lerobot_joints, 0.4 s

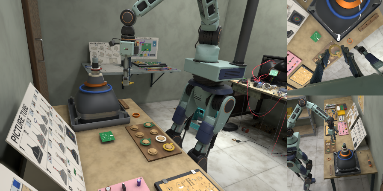R joints -33 43 -46 102 39 52 0, 527 -4 243, 0 1 -100, -51 -86 -1, 47. Torso joints 426. Base. Camera 857 801 480, -44 -83 -34, -89 45 6
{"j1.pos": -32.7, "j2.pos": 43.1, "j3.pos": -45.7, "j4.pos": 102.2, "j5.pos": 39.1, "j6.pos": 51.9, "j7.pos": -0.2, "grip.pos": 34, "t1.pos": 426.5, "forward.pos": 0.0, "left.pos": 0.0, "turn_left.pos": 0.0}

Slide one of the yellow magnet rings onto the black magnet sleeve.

{"j1.pos": -24.4, "j2.pos": 41.3, "j3.pos": -47.3, "j4.pos": 92.4, "j5.pos": 33.5, "j6.pos": 61.5, "j7.pos": -5.6, "grip.pos": 27, "t1.pos": 426.4, "forward.pos": 0.1, "left.pos": 0.0, "turn_left.pos": 0.0}
